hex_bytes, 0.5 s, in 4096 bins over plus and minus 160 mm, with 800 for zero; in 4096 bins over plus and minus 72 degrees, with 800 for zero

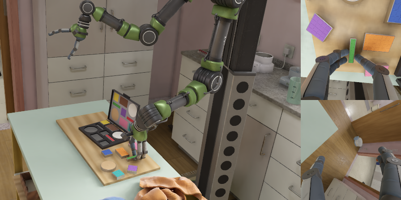R -413 531 1766, -76 64 -14, -65 -75 11, 126, tips 0 -75 146, 12 74 147, -12 74 147. L 15 840 1277, 0 100 0, -53 0 85, 15, tips 0 18 145, 12 -13 146, -12 -16 147. Camera 871, 4 41 91, 100 -9 0

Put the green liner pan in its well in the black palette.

8008008008008008000008008008008008008008008008007FB8087348007FF80FFFF8007D77ED8008327F78008317ED
